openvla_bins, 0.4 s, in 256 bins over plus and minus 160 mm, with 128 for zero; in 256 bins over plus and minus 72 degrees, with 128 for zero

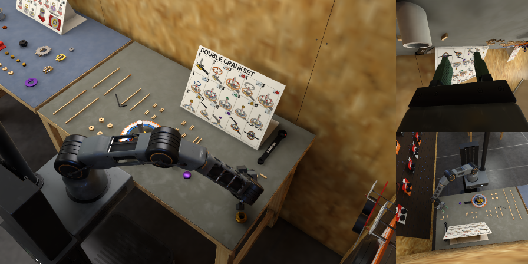R 153 155 1412, -11 -22 97, -99 10 -8, 46. Base. Camera 1273, 0 -63 -78

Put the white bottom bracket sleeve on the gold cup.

162 142 122 128 132 133 125 128 128 128
